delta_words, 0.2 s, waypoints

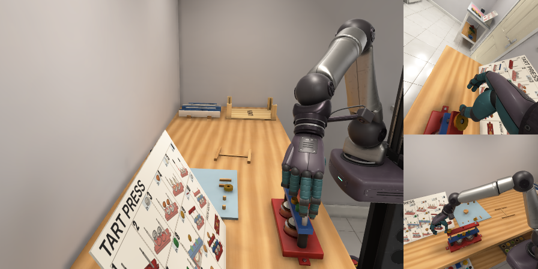R 215 329 533, 0 100 -1, -35 0 -93, 44, tips 21 18 124, 24 77 125, 7 77 125, -10 40 66, -21 39 60. Base. Camera 488, 0 32 95, 100 0 0

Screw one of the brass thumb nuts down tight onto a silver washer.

R left 7 down 1 away 21 tipaway 0 close 1t493501500i500500500m500500500r500500500l500500500 B500500500
